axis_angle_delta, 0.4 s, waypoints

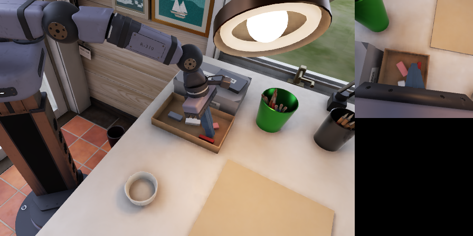R 278 656 26, 18 31 -93, 71 -70 -9, 0. Camera 734 365 599, -67 25 -70, 29 96 7

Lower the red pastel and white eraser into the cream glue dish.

position: 0.0 0.0 1.0; rotation: 0.88 -0.40 0.25 0.1
